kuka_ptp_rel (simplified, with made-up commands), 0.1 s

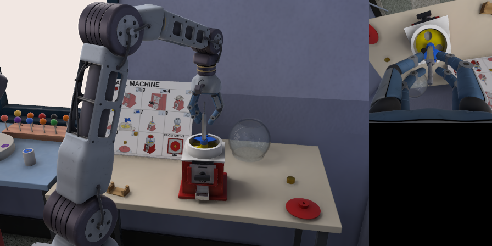R joints 26 15 95 0 71 -108, 779 -224 254, 0 0 -100, 14 99 0, 23, tips 18 -19 146, 18 19 147, -18 19 147, -18 -19 146. Torso joints 271. Base. Camera -308 -373 728, 89 18 -41, 19 -98 -1

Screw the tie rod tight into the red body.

PTP_REL {A1 -0.31, A2 -0.27, A3 0.34, A4 0.01, A5 -0.12, A6 -10.71}
GRIP(22.5)
